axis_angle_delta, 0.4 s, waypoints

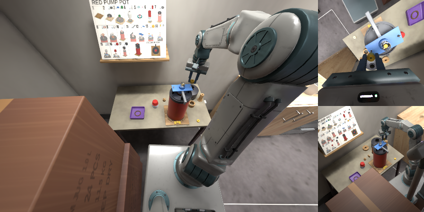R 501 -30 1083, 0 0 -100, 34 94 0, 24. Base. Head 2 54. Camera -4 153 1512, 58 2 -81, 4 -100 0

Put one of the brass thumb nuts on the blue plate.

position: 0.0 0.0 -0.9; gripper: 1.8
base: 0.0 0.0 0.0
